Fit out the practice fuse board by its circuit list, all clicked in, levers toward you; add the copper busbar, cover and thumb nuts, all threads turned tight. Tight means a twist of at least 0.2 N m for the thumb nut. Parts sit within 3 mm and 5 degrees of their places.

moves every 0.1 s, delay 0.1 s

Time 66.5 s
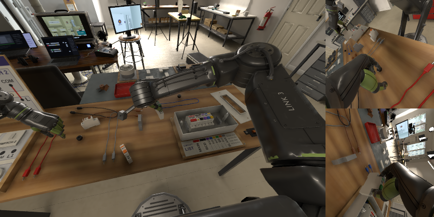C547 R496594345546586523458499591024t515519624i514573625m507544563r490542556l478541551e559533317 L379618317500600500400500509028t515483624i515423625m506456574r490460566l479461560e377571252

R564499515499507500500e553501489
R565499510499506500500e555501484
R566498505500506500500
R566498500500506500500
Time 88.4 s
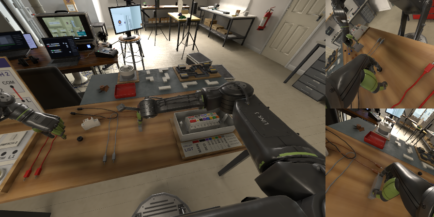C547 R470623346476597498489499599025t515519624i516573625m507544569r490540561l480539555e560560318 L379619317500600500400500510028t515483624i515423625m506456574r490460566l479461560e377571252

R501485499m500500497r500500497l500500498
R502470500
R503454500m500500497r499501498l500500498
R507446499e508469501
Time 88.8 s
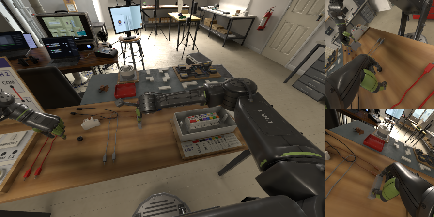C547 R470614346476597498489499599025t515519624i515573625m507544566r491540558l479540553e561557319 L379619317500600500400500510028t515483624i515423625m506456574r490460566l479461560e377571252

R523450501500499500500e524468497
R541460503m500501498r500501499l500501499
R557479503500499500500
R562490504500498501500
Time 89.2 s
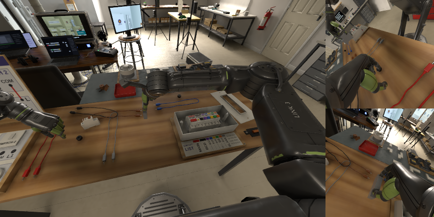C547 R482594347476597498488499599025t515519624i515573625m507545563r490541557l479540552e572544317 L380618317500600500400500510028t515483624i515423625m506456574r490460566l479461560e377571252

R565500504r500501499l500501499e561501476
R564500503499498500500e557500471
R563499502500498500500e554501466
R564500501500498500500e551504461
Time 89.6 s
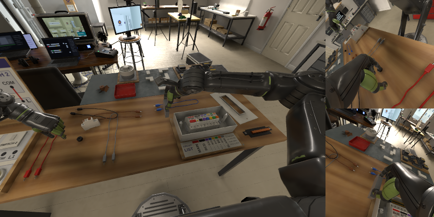C547 R509595349475597497486499599025t515519624i515573625m507545562r490542556l478541551e596546307 L379619317500600500400500509028t515483624i515423625m506456574r490460566l479461560e376571252

R564499501e546502458
R566499501500499500500
R565499500499498501500
R565499500
